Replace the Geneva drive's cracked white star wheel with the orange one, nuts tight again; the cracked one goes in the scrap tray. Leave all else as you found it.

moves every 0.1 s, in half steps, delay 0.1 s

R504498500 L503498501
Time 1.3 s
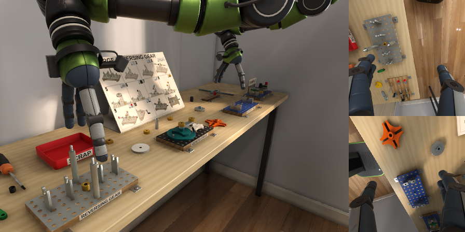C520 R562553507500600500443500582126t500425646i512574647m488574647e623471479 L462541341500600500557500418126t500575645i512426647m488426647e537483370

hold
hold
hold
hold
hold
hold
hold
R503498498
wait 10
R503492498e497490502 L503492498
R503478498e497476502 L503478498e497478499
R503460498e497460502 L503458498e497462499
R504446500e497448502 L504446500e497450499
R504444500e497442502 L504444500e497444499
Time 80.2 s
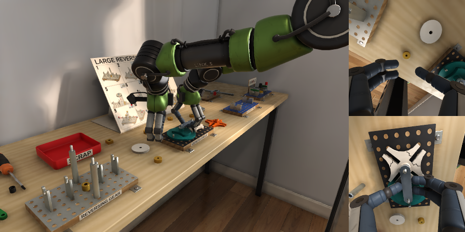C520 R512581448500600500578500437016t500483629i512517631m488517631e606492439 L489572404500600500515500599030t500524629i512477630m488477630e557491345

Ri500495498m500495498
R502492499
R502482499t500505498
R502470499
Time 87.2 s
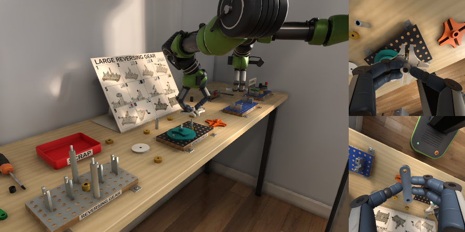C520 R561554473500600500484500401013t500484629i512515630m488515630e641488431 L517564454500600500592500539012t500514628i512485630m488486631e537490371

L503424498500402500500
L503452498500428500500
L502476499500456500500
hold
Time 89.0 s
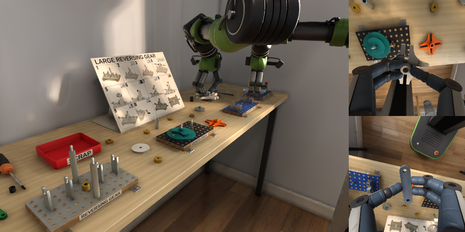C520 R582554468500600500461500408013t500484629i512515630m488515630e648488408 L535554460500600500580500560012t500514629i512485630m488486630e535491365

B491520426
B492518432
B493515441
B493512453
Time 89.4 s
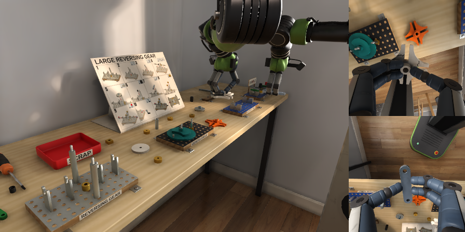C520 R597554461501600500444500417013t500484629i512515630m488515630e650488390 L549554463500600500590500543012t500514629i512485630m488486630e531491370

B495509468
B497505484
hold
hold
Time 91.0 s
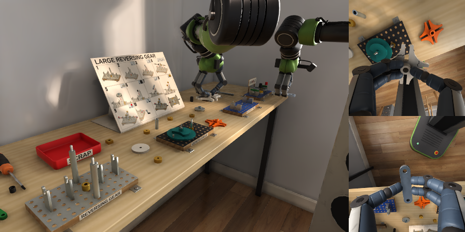C520 R601554459500600500439500421013t500484629i512515630m488515630e650488384 L528554454500600500593500538012t500514629i512485630m488486630e528492363

L347500443
L347500443t500497499i500505497
L347500443
L347498443
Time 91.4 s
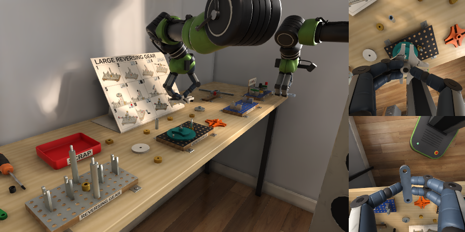C520 R601554459500600500439500421013t500484629i512515630m488515630e650488384 L500554444501600500593499538012t500514629i512485630m488486630e527492363

L346498441499500503500
L346498441
L344498442499498503500
L344498442499492503500
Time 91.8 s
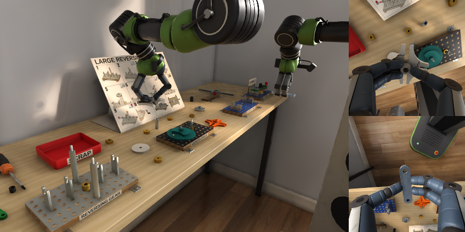C520 R601554459500600500439500421013t500484629i512515630m488515630e650488384 L475554434501600501592499538012t500514629i512485630m488486630e520491368

L345498444498468501500
L347498443498442501500
L347498443498410501500
Rt500507496i500496499 L347498443498388501500
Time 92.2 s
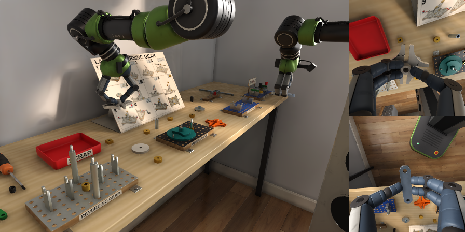C520 R601554459501600500439500421013t500484629i512515630m488515630e650488384 L449554425501600501579499561012t500514629i512485630m488486630e509489371

L349500442498376501500
L355506445499376503500
L380530456499394503500
L409556467499420503500
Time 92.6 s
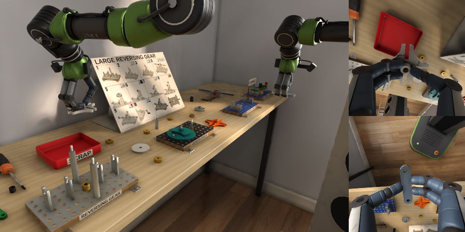C520 R601554458501600500439500421013t500485628i512515631m488515630e650488383 L426556416501600500523499597012t500514629i512485630m488486630e501487369

L448584482499452503500
L476600491499476503500
L495596496
L502582499
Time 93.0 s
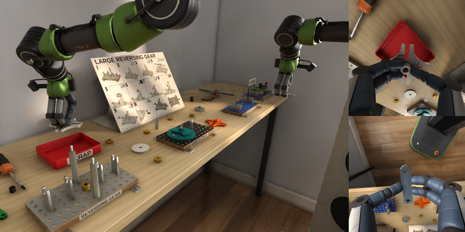C520 R601554459501600500439500421013t500485628i512515631m488515630e650488384 L419569413501600500503500600012t500514629i512485630m488486630e496486370

L503558501
L503538501
L502520499
L502508499
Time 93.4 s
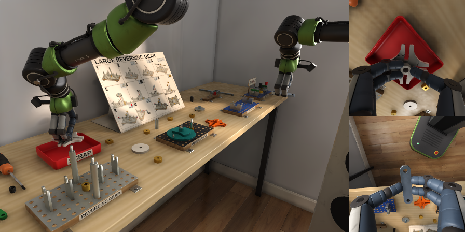C520 R601554459501600500439500421013t500485628i512515631m488515630e650488384 L419579413500600500502500600012t500514629i512485630m488486630e491483372

hold
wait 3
Rt500505497i500495497m500495498
L504498500
hold
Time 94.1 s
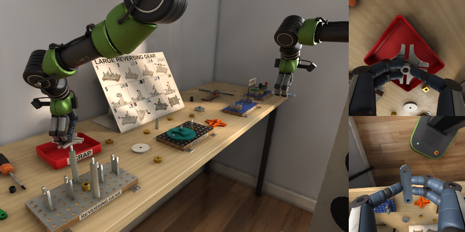C520 R601554459501600500439500421013t500485628i512515630m488515630e650488384 L418580413500600500502500600012t500514629i512485630m488486630e491483372

hold
L503496501
hold
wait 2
L502498496
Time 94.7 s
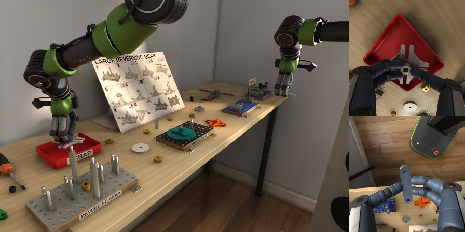C520 R601554459501600500439500421013t500484628i512515630m488515630e650488384 L419579414500600500502500600012t500514629i512485630m488486630e491483372

L501500495
L503508494
L501518495
L501532497
L502542499
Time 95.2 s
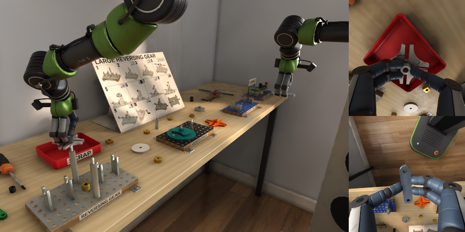C520 R601554459501600500439500421013t500484628i512515630m488515630e650488384 L419581413500600500502500600012t500514629i512485630m488486630e490483372

L502540499
L502530499t500498499i500503498m500503498
L502516499t500499500i500501500m500501500
Lt500501500i500499500m500499500
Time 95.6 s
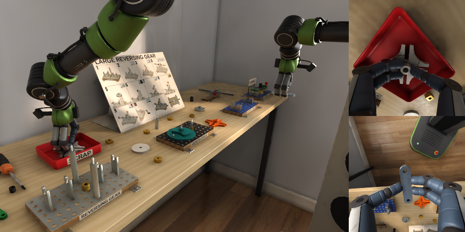C520 R601554459501600500439500421013t500484628i512515630m488515630e650488384 L419587413500600500502500600012t500515629i512485630m488486630e484479374

Lt500502500i500498500m500498500
Lt500504500i500496500m500496500
Lt500504500i500495500m500495500
Lt500506500i500495500m500494500
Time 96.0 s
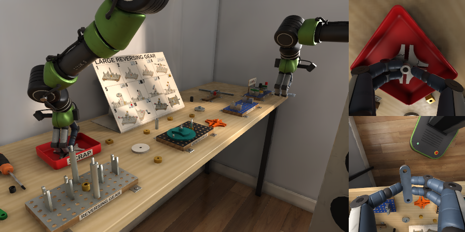C520 R601554459501600500439500421013t500484628i512515630m488515630e650488384 L419588413500600500502500600018t500518629i512483630m488483630e482478374

Lm500496500
hold
hold
hold
hold
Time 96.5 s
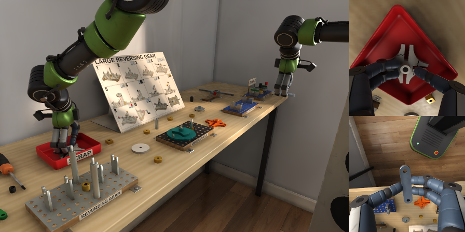C520 R601554459501600500439500421013t500484628i512515630m488515630e650488384 L419588413500600500502500600027t500523629i512479630m488479631e482478374

L503482498t500502500i500498500m500498500
L502464499500502500500
L503432498500514500500
Rt500505498i500495498 L502406499500532500500
L503386498500560500500
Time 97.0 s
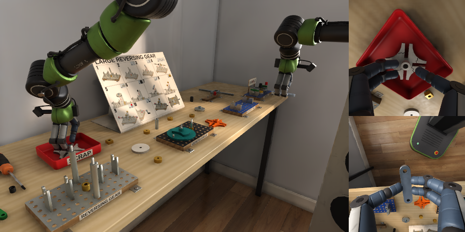C520 R601554459501600500439500421013t500484628i512515630m488515630e650488384 L419582413500600500506500600031t500525629i512477631m488477631e490482372

L507380500500580500500
L527382510500580500500
L550390527500566500500
L586416545499540498500
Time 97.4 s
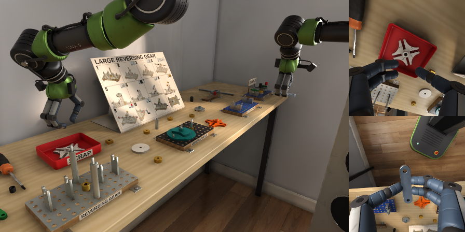C520 R601554459501600500439500421013t500484629i512515630m488515630e650488384 L421563414499600500545500589031t500525629i512477631m488477631e493484372

L617444559
L639472570
L647488575
L648496576
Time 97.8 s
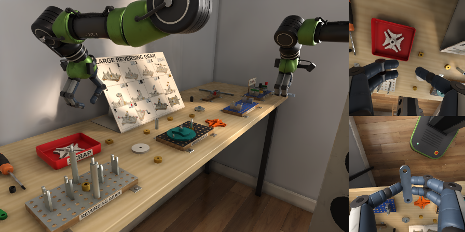C520 R601554459501600500439500421013t500484629i512515630m488515630e650488384 L436554422500600500556501583031t500525629i512477631m488477631e504488371

L645498576
L645498576
L644498574
L647498575
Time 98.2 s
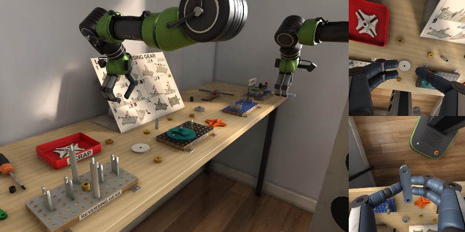C520 R601554459501600500439500421013t500484629i512515630m488515630e650488384 L463554437500600499556501583031t500525629i512477631m488477631e521491367

L646500573
L647500575
L645500576
L645500576
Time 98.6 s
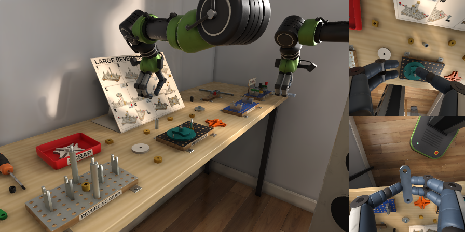C520 R601554459501600500439500421013t500484629i512515630m488515630e650488384 L487554449500600499556501583031t500525629i512477631m488477631e526492364

L645502576
L645518576
L645538576
L643568577
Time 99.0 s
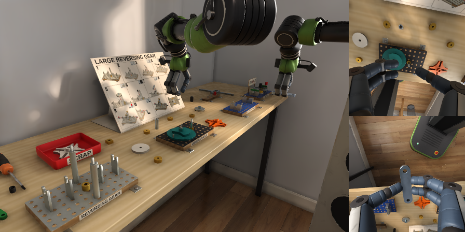C520 R601554459501600500439500421013t500484629i512515630m488515630e650488384 L510555462500600499556501583031t500525629i512477631m488477631e527492367

L642588575
L640588574
L631574567
L605562555
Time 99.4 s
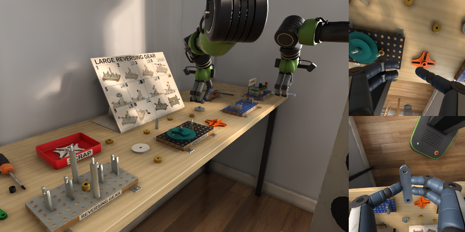C520 R601554459501600500439500421013t500484629i512515630m488515630e650488384 L534568475500600499556501583031t500525629i512477631m488477631e529490379

L572560537
L539564519
L516562507
L504548500
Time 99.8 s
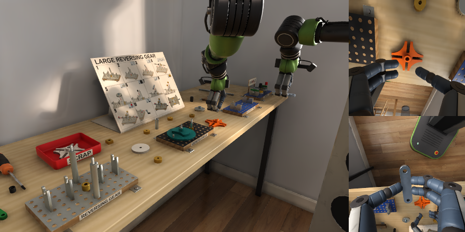C520 R601554459500600500439500421013t500484629i512515630m488515630e650488384 L546579481500600499556501583031t500525629i512477631m488477631e531487389

L498530501
L499514498
hold
hold
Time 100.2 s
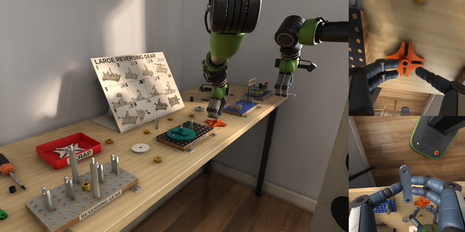C520 R601554459501600500439500421013t500484629i512515630m488515630e650488384 L546584481500600500556500583031t500525629i512477631m488477631e531486391

hold
hold
Rt500505498m500494497
L496500498
hold
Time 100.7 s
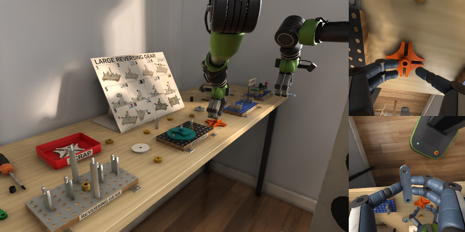C520 R601554459500600500439500421013t500484629i512515630m488514630e650488384 L546584481500600500556500583031t500525629i512477631m488477631e531486391

hold
L499498498
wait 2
L499504498
L499512498
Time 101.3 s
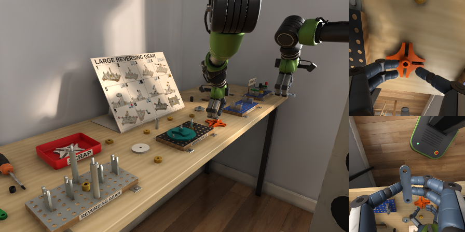C520 R601554459500600500439500421013t500484629i512515630m488514630e650488384 L546585481500600500556500583031t500525629i512477631m488477631e531486391

L497524499
L499528498
L499524498
L499514498
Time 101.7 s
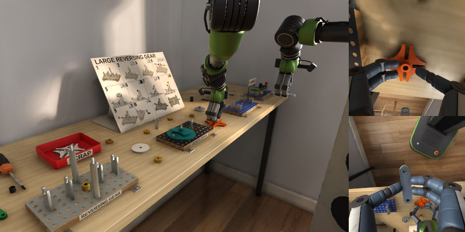C520 R601554459500600500439500421013t500484629i512515630m488514630e650488384 L545588481500600500556500583031t500525629i512477631m488477631e531485394

hold
hold
hold
Lt500496500i500504500m500504500
Lt500495500i500505500m500505500
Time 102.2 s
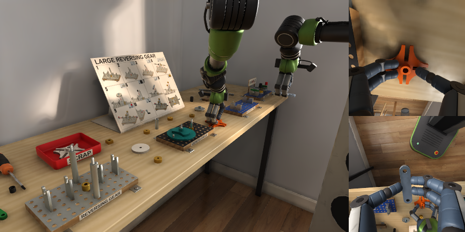C520 R601554459500600500439500421013t500484629i512515630m488514630e650488383 L545590481500600500556500583030t500524629i512477631m488477631e531485396

Lt500495500i500505500m500505500
Lt500495500i500505500m500505500
Lt500495500i500505500m500505500
Lt500495500i500505500m500505500
